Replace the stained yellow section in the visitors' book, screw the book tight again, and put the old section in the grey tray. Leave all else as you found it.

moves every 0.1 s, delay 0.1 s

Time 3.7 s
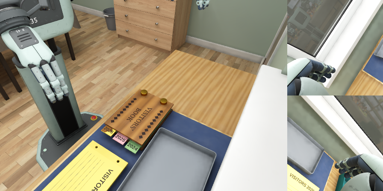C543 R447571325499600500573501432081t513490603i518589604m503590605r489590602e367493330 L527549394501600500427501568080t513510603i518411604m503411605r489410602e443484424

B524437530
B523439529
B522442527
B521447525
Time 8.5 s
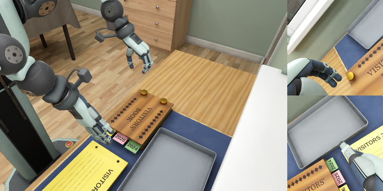C543 R476604343562540567506583444026t548587562i522621581m503629586r485622582e411528284 L494609392500600500409500541037t513486604i520436605m505435605r491466556e459501385

R509512523504504499500t499500500 L504532504500497500500
R508509519t499501500 L504527504500498500500
R506508515 L503521503500498500500
R504505509t499501500 L502514502
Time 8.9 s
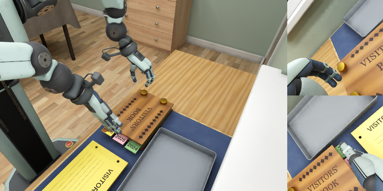C543 R481609353566536565504586449025t547587562i522621581m503629586r485622582e417533291 L497622394500600500407500538037t513486604i520436605m505435605r491466556e468512385

R501502504t501500500 L500506501500499499500e503510495
L499501500
Rt499500500
R498499500t501500500
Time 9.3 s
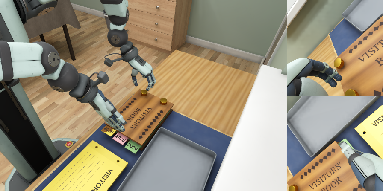C543 R482611355566536565504586449025t547587562i522621581m503629586r485622582e418533292 L497625395500600500407500536037t513486604i520436605m505435605r491466556e469514384

Rt499500500
Rt500500501
hold
R497499499 L498498500
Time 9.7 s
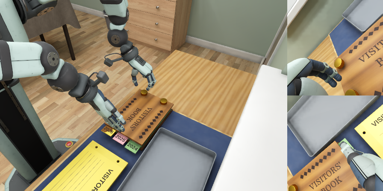C543 R482611355566536565504586449025t546587563i522621581m503629586r485622582e418533292 L498625395500600500407501536037t513486604i520436605m505435605r491466556e469514384

hold
Rt500500499
hold
hold
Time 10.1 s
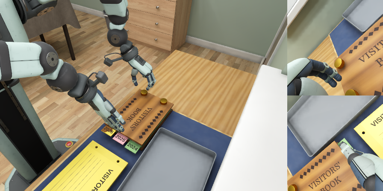C543 R482611355566536565504586449025t546587563i522621581m503629586r485622582e418533292 L497625395500600500407501536037t513486604i520436605m505435605r491466556e469514384

R500501501505500497500 L499503501
R502504503509499494500 L500507503
R503508504514499491500 L502512504
R503511504516499489500 L503515504
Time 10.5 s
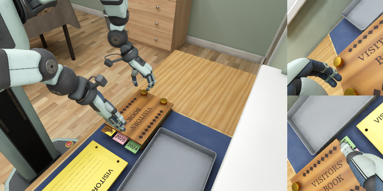C543 R483612356568526569509590457025t546587562i522621581m503629586r485622582e417540287 L498627396500600500407501536037t513486604i520436605m505435605r491466556e472517385

R500512501514499490500 L501516503
R497512497510500493500 L499513501
R497509497505500496500 L499509500
R498506499 L499505500500500500500
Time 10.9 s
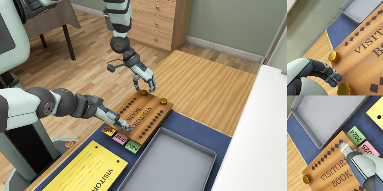C543 R483616356569505572520594473025t547587562i522621581m504629586r485622582e413552280 L499634396500600500407500536037t513486604i520436605m505435605r491466556e475523386

hold
R499502500 L499500501
hold
R499501500501500500500r499501500
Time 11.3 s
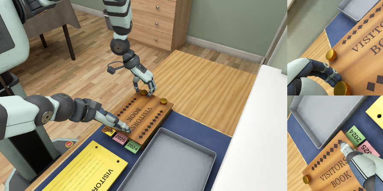C543 R483617356569505572521594474024t547587562i522621581m504627588r486621583e413552280 L499635397500600500407500536037t513486604i520436605m505435605r491466556e475524386

Rm499502497
Rr499501499
Rm499503496 Lt500498500i500501500m500502500
Lt500495500i500505500m500505500
